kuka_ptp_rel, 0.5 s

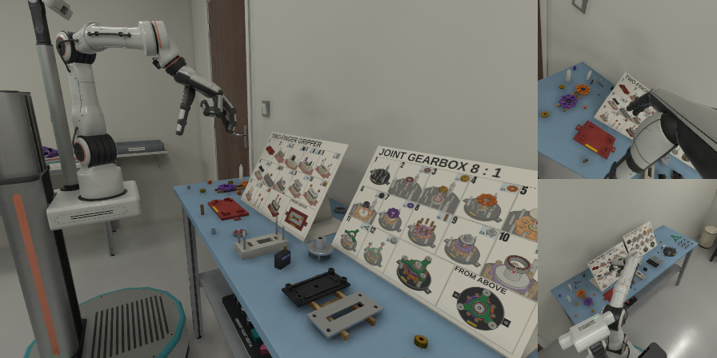R joints 58 -9 106 12 77 -89, 404 -315 300, 0 0 -100, 100 0 0, 136, tips 21 -16 175, 34 148 177, 9 149 178, -14 57 94, -30 55 85. Torso joints 477. Base. Camera 160 -1260 387, 43 86 -26, 89 -45 -1

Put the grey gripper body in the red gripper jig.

PTP_REL {A1 0.06, A2 -0.01, A3 0.01, A4 0.01, A5 0.03, A6 -0.07}
SET_torso({t1 -31.6})
SET_base({forward -0.1, left -0.3, turn_left 0.00})
